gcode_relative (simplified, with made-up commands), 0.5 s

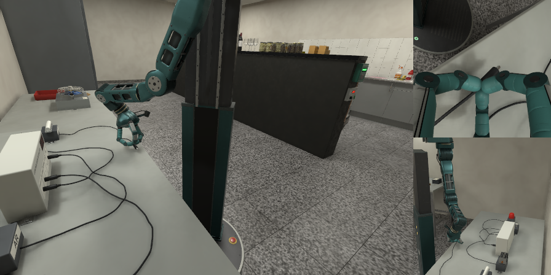R 67 -286 29, 36 42 -83, 93 -25 28, 3, tips 0 -10 136, 7 4 133, -10 6 136. Base. Camera 750 168 421, -90 -18 -41, -21 98 5

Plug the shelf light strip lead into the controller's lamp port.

G91 G1 X0.6 Y0.4 Z3.7 A0.0 B0.0 C0.0 S0.0
M100 (thumb) 0.0 2.3 -0.3
M100 (index) -1.1 -0.2 0.4
M100 (middle) 2.4 -1.7 -0.1
